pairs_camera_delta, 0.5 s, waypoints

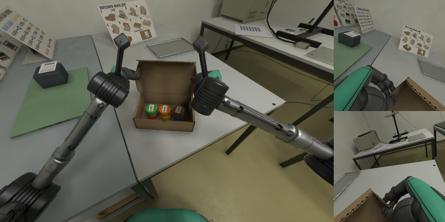R 108 -119 455, -35 -21 91, 91 -33 27, 3, tips 17 38 124, 25 58 128, 6 53 125, -10 43 56, -22 42 51. L -114 -131 465, 46 -15 87, 83 42 -36, 3, tips 17 -39 124, 24 -58 126, 6 -55 126, -10 -43 56, -22 -42 51. Base. Head 0 34. Camera 1173, 0 -65 -76

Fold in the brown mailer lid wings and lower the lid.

R: position x=-3 y=+0 z=+1 rotation rx=-0.2 ry=-0.5 rz=-0.8 grip=+37 thumb thumb_x=-2 thumb_y=-20 thumb_z=+0 index index_x=-2 index_y=+22 index_z=-5 middle middle_x=+0 middle_y=+24 middle_z=+0 ring ring_x=+0 ring_y=-2 ring_z=+6 little little_x=+0 little_y=-2 little_z=+4 | L: position x=+4 y=+1 z=+1 rotation rx=-0.3 ry=+0.7 rz=+0.7 grip=+38 thumb thumb_x=-2 thumb_y=+21 thumb_z=+0 index index_x=+0 index_y=-24 index_z=-2 middle middle_x=+0 middle_y=-22 middle_z=-1 ring ring_x=+0 ring_y=+1 ring_z=+4 little little_x=+0 little_y=+1 little_z=+4
